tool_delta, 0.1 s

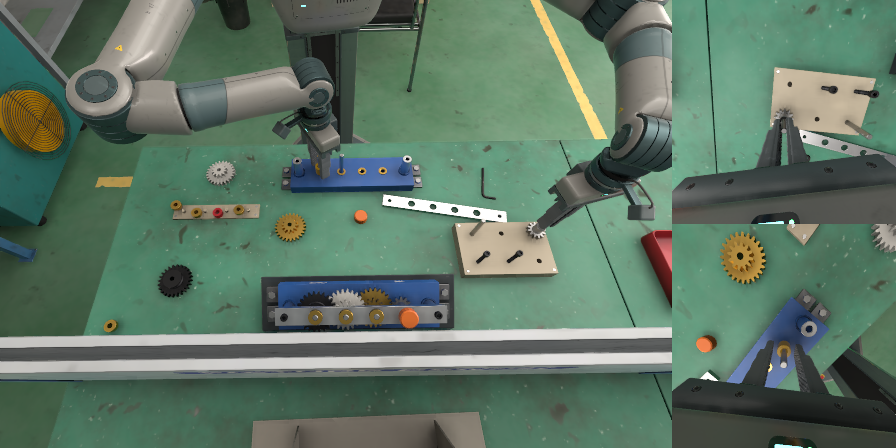R -49 685 501, 0 100 0, -51 0 86, 38. L 461 645 322, 0 100 0, -97 0 -26, 9. Base. Camera 736, -1 90 44, 100 1 0

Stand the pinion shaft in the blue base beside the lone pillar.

R500500486500500500507 L498502455500500500491 B500500500
